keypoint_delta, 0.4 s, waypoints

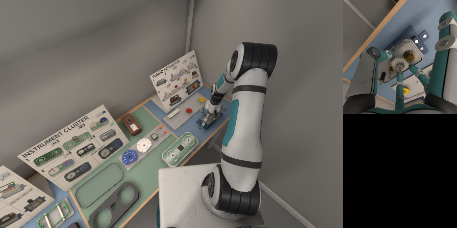R 263 852 569, 1 100 0, -62 0 79, 51, tips 0 -34 147, 108 -35 133, 19 27 147, -20 27 147, -110 -36 131. Camera 1763, 0 83 56, 100 0 0

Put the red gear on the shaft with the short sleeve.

R499469501503501496497501503t500500500i505498495m501500500r500500500l496499497
